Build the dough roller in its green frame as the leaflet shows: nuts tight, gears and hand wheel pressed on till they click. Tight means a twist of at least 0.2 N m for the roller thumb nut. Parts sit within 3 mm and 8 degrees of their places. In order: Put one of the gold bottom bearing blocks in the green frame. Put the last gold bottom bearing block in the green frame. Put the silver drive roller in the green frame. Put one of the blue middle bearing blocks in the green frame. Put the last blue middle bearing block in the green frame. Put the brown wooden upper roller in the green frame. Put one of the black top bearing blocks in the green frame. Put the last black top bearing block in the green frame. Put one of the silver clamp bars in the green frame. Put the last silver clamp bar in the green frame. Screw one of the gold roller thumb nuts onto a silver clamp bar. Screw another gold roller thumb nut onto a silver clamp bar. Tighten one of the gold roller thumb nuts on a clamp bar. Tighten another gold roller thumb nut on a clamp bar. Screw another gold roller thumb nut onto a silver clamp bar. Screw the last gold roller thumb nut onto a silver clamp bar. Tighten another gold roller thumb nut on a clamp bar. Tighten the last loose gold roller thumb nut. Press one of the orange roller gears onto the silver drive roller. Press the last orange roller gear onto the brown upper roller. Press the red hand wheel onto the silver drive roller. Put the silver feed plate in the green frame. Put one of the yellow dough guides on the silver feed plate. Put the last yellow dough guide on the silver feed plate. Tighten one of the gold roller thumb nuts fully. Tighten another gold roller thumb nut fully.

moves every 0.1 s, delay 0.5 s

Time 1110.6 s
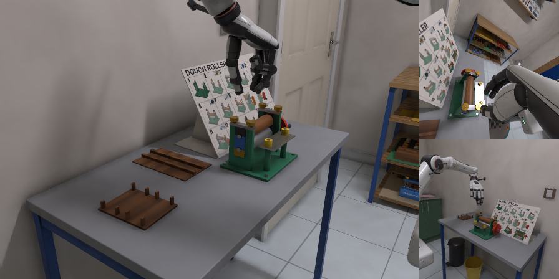C522 R527560492501600500589500546030t521540677i534592678m509592678r486557593l470555585e596494435

hold
hold
hold
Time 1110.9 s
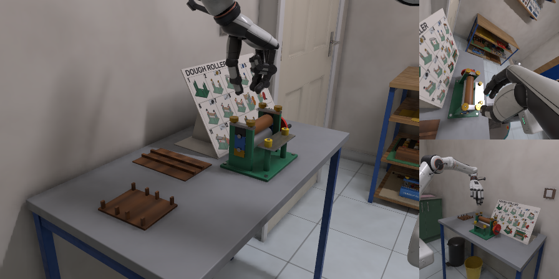C522 R527560492501600500589500546030t521540677i534592678m509592678r486557593l470555585e596494435

done
